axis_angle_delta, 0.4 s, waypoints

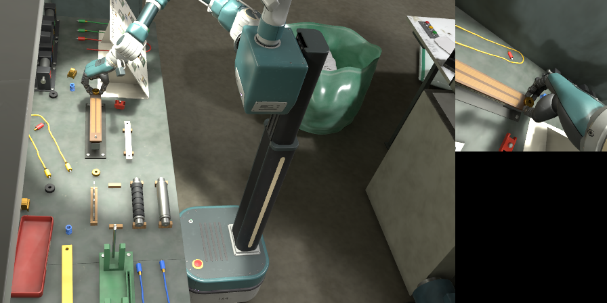R 542 -218 94, 0 -2 -100, 99 -12 0, 17, tips 16 30 125, 24 62 125, 5 62 125, -10 43 56, -22 42 51. Base. Camera 573 1260 1389, -25 -65 -72, -97 18 18

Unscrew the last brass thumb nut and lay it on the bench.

position: 0.2 0.0 0.2; rotation: 0.65 0.12 -0.75 1.0; gripper: 1.9; thumb: 0.0 -0.1 0.0; index: 0.0 0.1 0.0; middle: 0.0 0.1 0.0; ring: 0.0 0.0 0.0; little: 0.0 0.0 0.0
base: 0.0 0.0 0.0
